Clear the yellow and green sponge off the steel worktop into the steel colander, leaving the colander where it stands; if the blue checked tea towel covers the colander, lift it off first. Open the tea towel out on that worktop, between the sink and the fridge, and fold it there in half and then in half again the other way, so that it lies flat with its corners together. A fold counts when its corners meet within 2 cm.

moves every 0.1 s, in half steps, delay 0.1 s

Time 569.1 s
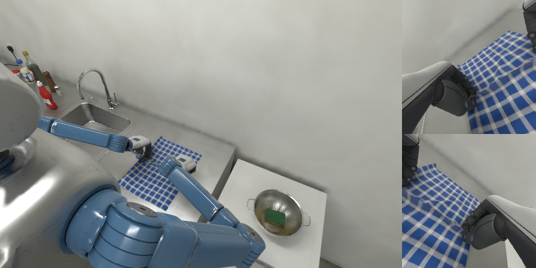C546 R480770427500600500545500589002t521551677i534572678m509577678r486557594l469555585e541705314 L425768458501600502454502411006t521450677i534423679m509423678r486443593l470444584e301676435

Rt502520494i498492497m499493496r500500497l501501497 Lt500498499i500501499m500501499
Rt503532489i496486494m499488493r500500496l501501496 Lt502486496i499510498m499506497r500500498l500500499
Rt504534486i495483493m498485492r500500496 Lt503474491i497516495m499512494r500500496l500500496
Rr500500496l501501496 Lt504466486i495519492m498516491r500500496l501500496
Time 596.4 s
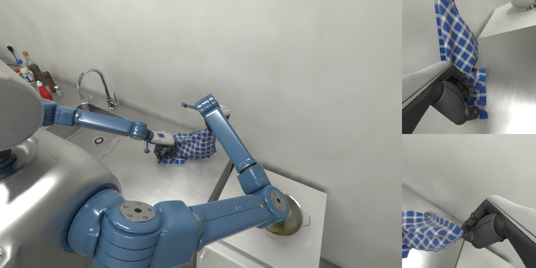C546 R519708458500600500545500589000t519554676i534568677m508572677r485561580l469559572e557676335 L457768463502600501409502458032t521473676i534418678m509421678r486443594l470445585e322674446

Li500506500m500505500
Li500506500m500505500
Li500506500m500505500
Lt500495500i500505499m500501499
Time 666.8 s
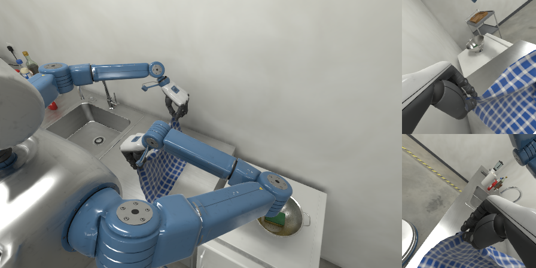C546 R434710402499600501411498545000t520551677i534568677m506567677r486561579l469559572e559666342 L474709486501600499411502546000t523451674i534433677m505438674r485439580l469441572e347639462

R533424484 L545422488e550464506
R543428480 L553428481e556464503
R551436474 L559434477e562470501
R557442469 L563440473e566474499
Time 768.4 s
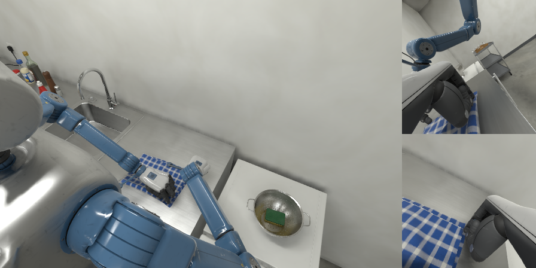C546 R493771429483598512545497589000t530562614i524570677m509562606r486557594l469555585e538710293 L465768389542588478421547540000t530438614i524432677m509438605r485442594l469445585e332670450

Ri498508502 L498482498
Ri499501500 L500466500
Ri498508502 L500456504
Ri500499500 L500456510
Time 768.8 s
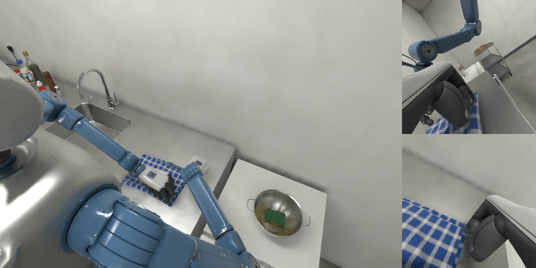C546 R493771429483598512545497589000t530562614i524570677m509562606r486557594l469555585e538710293 L465763390542588479421547540000t530438614i524432677m509438605r485442594l469445585e331666452

Ri500497499 L503462528
Ri501495499 L504472550
Ri501494498 L505484572
Ri500499500 L506490584
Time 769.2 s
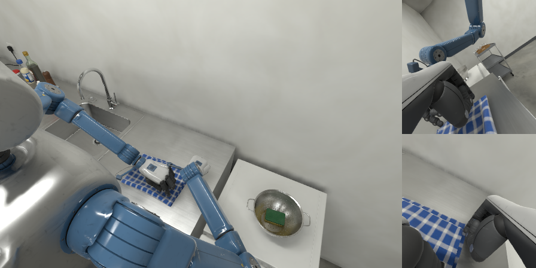C546 R493771429483598512545497589000t530562614i524568676m509562606r486557594l469555585e538710293 L466757395542588479421547540000t530438614i524432677m509438605r485442594l469445585e331659455

Ri500497499 L506492588
Ri500497499 L506494586
Ri501495498 L514498581500500500500
Ri501496498 L524500577500500498500
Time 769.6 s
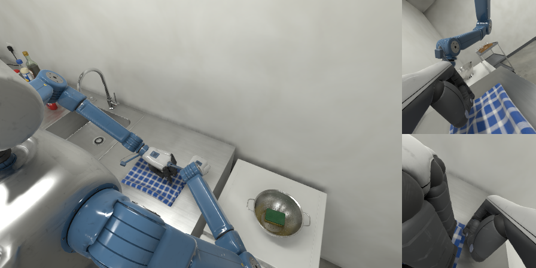C546 R493771429483598512545497589000t530562614i525563675m509562606r486557594l469555585e538710293 L467755414542588478422548540000t530438614i524432677m509438605r485442594l469445585e337647460

Ri501496498 L533504568500500498500
Ri501496498 L539506560500500496500
L545510556500500496500
L545512554500498496500e560510499
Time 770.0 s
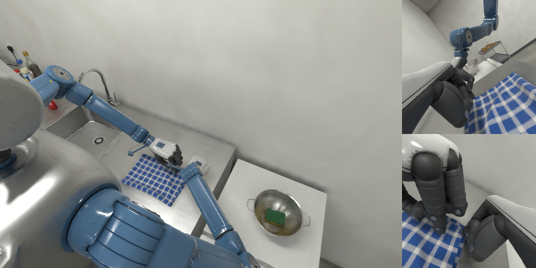C546 R493772429483598511545498589000t530562614i527558672m509562606r486557594l469555585e538710292 L474756430544587477423550539000t530438614i524432677m509438605r485442594l469445585e345644461

Ri499504502 L542512546498498494500e556516495
Ri498507504 L536514536e548524494
Ri498507504 L525518523
Ri498507503 L516522509
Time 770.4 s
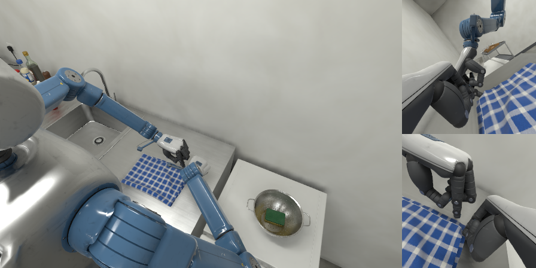C546 R493772429483598511545498589000t530562614i526559673m509562606r486557594l469555585e538710292 L483759440547585475424553538000t530438614i524432677m509438605r485442594l469445585e356647461

Ri499507503 L512524501
Ri499508503 L508522500
Ri498509503 L502514498
L500504498500500498500
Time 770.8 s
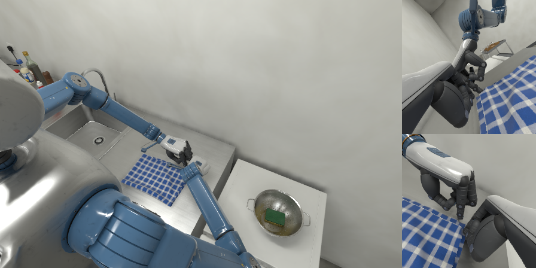C546 R493771429483598512545497589000t530562614i525564676m509562606r486557594l469555585e538711292 L486764442547585475424553538000t530438614i524432677m509438605r485442594l469445585e361651459

Ri498508502
hold
Ri499506502
Ri499506502 L500506498
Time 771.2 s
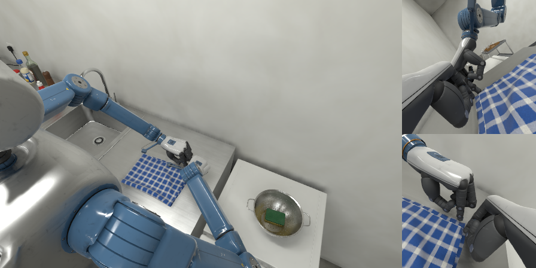C546 R493771429483598512545497589000t530562614i524568677m509562606r486557594l469555585e538710293 L486765442547584475425554538000t530438614i524432677m509438605r485442594l469445585e361652459

Ri499503501 L500516500
Ri499505501 L500522500
Ri499505501 L500520498
L498510494
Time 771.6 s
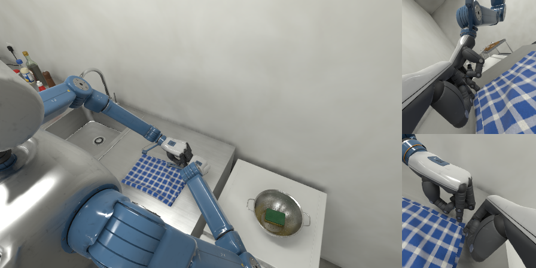C546 R493771429483598512545497589000t530562614i524568677m509562606r486557594l469555585e538711293 L487768442547584475425553538000t530438614i524432677m509438605r485442594l469445585e362655458

Ri499508502 L498500492
L496500490
Ri498508502 L496500490
Ri498508502 L496500492
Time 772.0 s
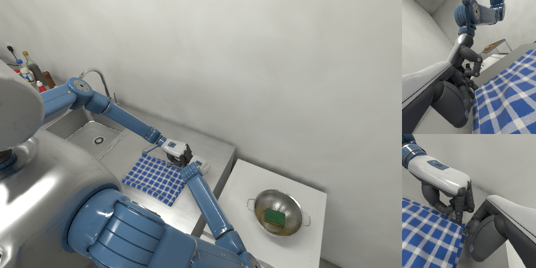C546 R493771429483598512545497589000t530562614i525568677m509562606r486557594l469555585e538710293 L486769441547584475425554538000t530438614i524432677m509438605r485442594l469445585e362656458

Ri498508502 L496500494i500501500
hold
Ri498508502 L498500496
hold
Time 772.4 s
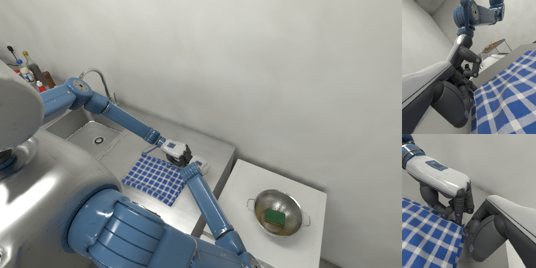C546 R493771429483598512545497589000t530562614i524568677m509562606r486557594l469555585e538710293 L486769440548584475425554538000t530438614i524431677m509438605r485442594l469445585e361656458

hold
R500498498i498508502 L496484498
R500490498e506494508 L496468500
R498484498i498508502e508492508 L494458502
R498482496i499503501 L492456500500500500500
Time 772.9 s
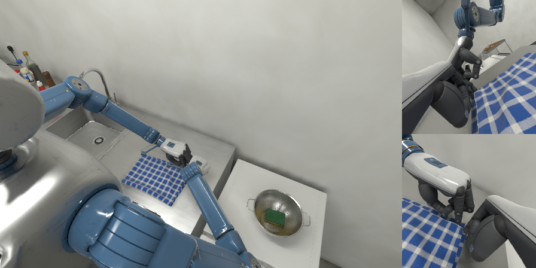C546 R493770429483598512545497589000t530562614i524570677m509562606r486557594l469555585e539710293 L486767440547585476425553538000t530438614i524432677m509438605r485442594l469445585e360654459

R498482496i500498500 L486460499500496502500
R498480498i501497499 L480466501500490504500
R498480498 L470472499500482508500
R500482496 L462478502501474514500
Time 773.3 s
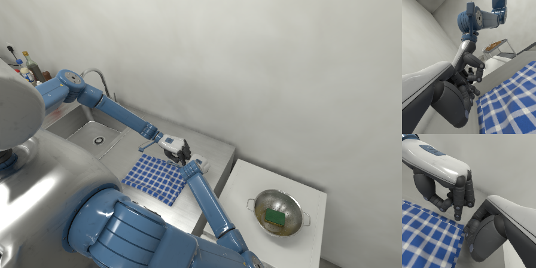C546 R493767429483598512545497589000t530562614i524569677m509562606r486557594l469555585e540709293 L483759440547585478422552536000t530438614i524432677m509438605r485442594l469445585e354648461

R500482494i500499500 L456478500501470516500
R500484492500500498500 L452478500503470514500
R500484490498500494500 L450480500503470514500
R499486486496500490500 L452482500501468516500
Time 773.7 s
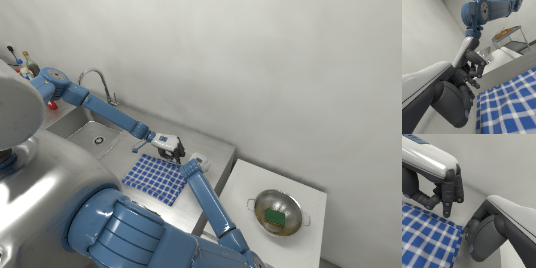C546 R494763428484598511545497589000t530562614i525568677m509562606r486557594l469555585e541708293 L473754442540591489410541516000t530438614i524432677m509438605r485442594l469445585e331648459

R501486484494500490500 L452482498501468516500
R503488482494500490500 L452482498503470516500
R505488482493500488500 L452482500503468516500
R505490482493500488500 L454482502503468514500
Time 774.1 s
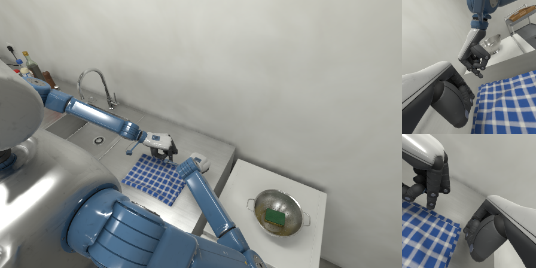C546 R494761425490599508545497589000t530562614i525568677m509562606r486557594l469555585e541708293 L463751442531595497405531497000t530438614i524432677m509438605r485442594l469445585e317655453

R503490482494500490500 L456484502503470514500
R501490480494500490500 L462484502503474514500
R503492484496500490500 L472488499503480512500
R503494488496500492500 L482490499500486508500
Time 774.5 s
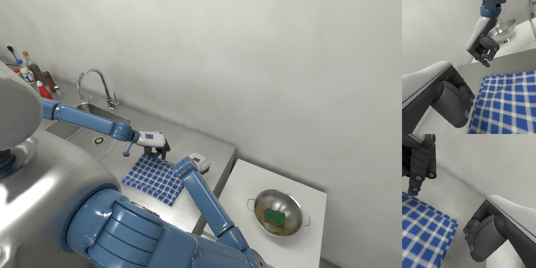C546 R496759420499600504545497589000t530562614i525568677m509562606r486557594l469555585e542707294 L452747444520598504406520474000t530438614i524432677m509438605r485442594l469445585e306661446

L492496498500492504500
hold
hold
L500498498
